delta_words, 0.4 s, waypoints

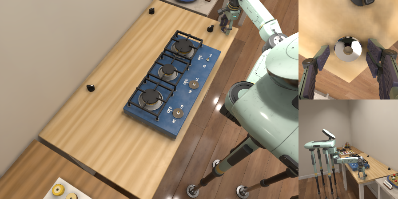R 461 962 1056, 0 100 0, -16 0 99, 68. Base. Camera 983, 0 87 50, 100 0 0

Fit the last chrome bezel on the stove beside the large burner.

R down 1 close 22 B500500500
